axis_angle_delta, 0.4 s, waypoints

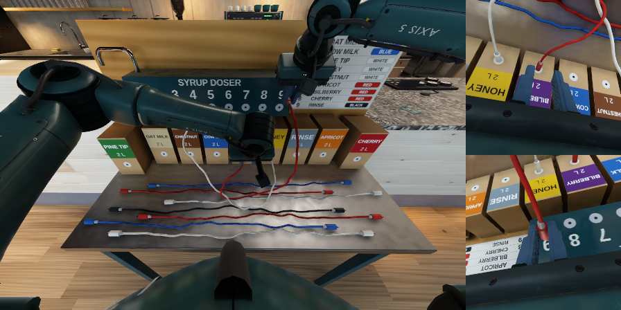R 542 -156 1134, 50 -1 -87, 1 100 -1, 14. L 473 -46 964, 53 0 -85, -2 100 -1, 26. Base. Head 0 41. Camera 113 0 1303, 75 0 -66, 0 -100 0

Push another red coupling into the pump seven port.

right position: 0.2 6.2 -0.3; rotation: 0.54 -0.62 0.57 0.1; gripper: 0.0
left position: -6.9 3.2 3.9; rotation: -0.08 0.10 0.99 6.8
